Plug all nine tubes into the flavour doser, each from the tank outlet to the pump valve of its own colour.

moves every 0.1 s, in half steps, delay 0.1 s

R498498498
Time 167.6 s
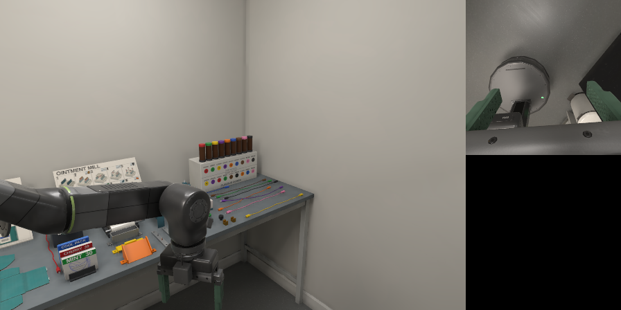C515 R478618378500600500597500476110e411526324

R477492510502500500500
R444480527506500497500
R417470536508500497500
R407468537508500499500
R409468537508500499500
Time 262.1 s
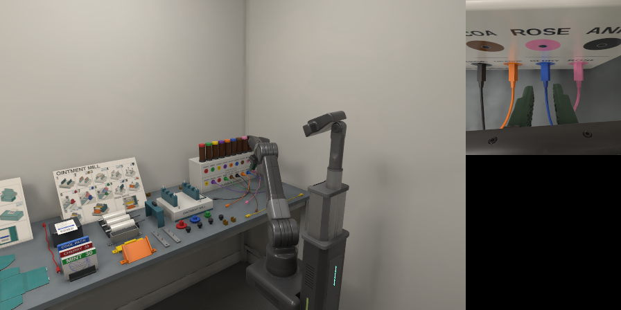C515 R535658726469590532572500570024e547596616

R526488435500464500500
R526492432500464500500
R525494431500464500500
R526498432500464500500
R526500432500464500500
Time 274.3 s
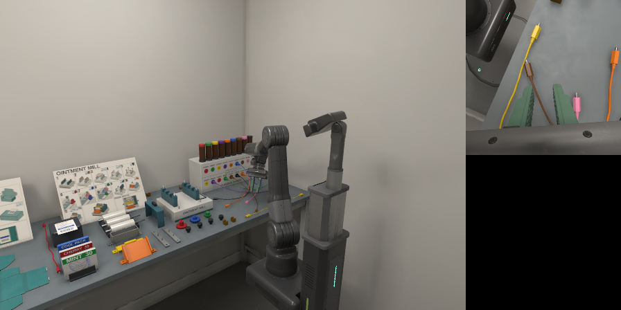C515 R532659623483589458407500536024e548564565

R510540459500468500500
R509538463500472500500
R506524477500484500500
R503508492500494500500
hold
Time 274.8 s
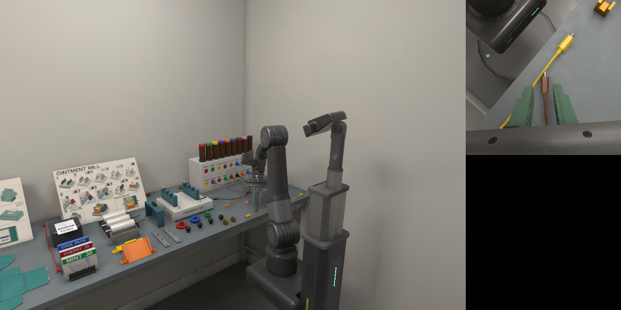C515 R534668615493589455401499514024e547564564

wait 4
R500500500
hold
hold
hold
R494522491500512500497
R492544486500522500500
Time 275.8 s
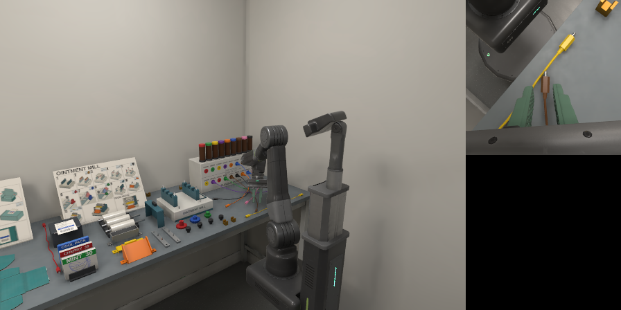C515 R534668615494589455401500513024e547564564

R493544487500518500500
R497534491
R500526494
R500518497
hold
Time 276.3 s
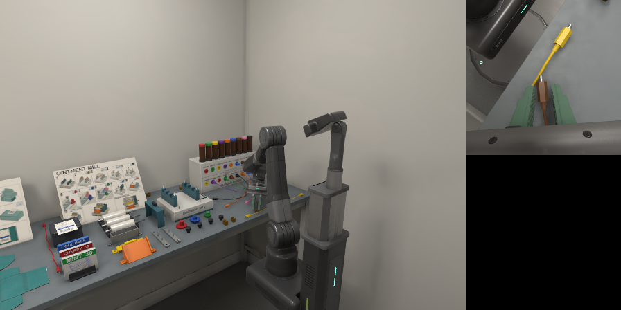C515 R533678612489589456403500525021e546565568

R499502499
R499504499500500500479
hold
hold
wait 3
R500476517501510499500
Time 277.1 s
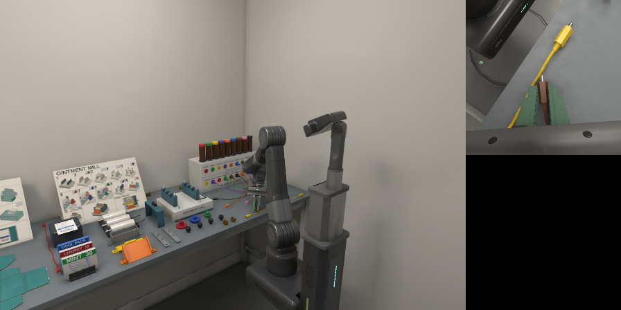C515 R533679612489589456403500525012e546565569

R498450535501522499500
R498442541501532501500
R498444541499536501500
R497444540499536501500
R497446540500536500500
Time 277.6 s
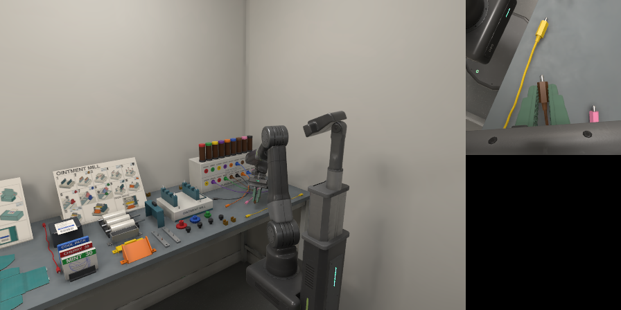C515 R532666622478589460413500548012e549564566

R498448541500538500500
R498450544500538500500
R498452547500538500500
R498456549500538500500
R499460554500536500500
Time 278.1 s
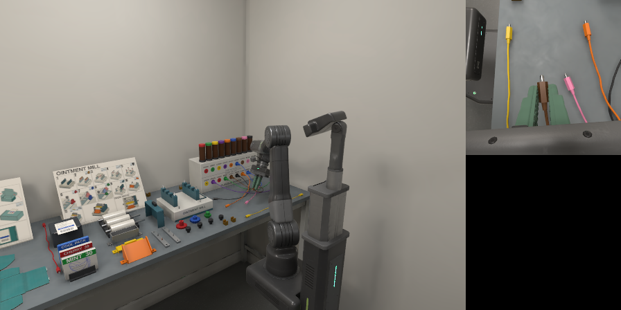C515 R531653633466589469433500574012e551564566

R498462555501536501500
R501466558501538501500
R501472561500538500500
R500478564500536500500
R499480565501536499500
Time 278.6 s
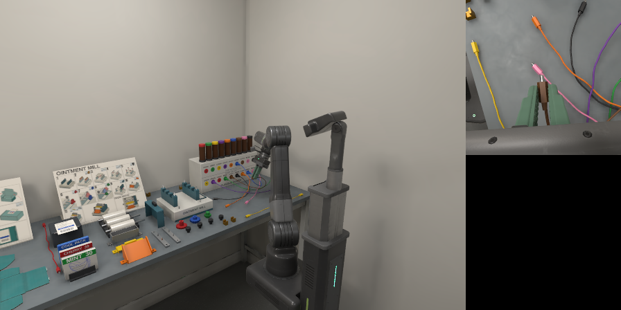C515 R531644650457589483464500593012e553565570

R499484565501538499500
R500488566501538501500
R502490568501538501500
R502492568500536500500
R500494566501536499500
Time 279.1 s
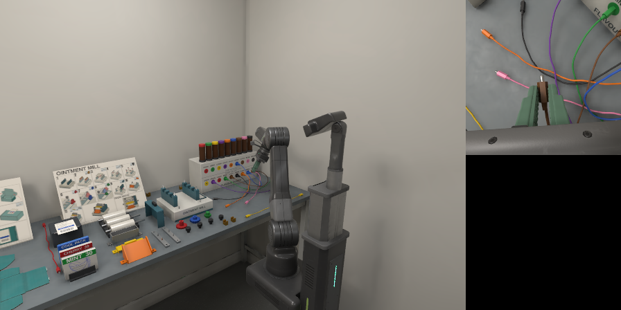C515 R532640669454589499499500600012e553568578

R502494568503538500500
R503492567501538501500
R503494567500538500500
R500496566501538499500
R498496566503536500500
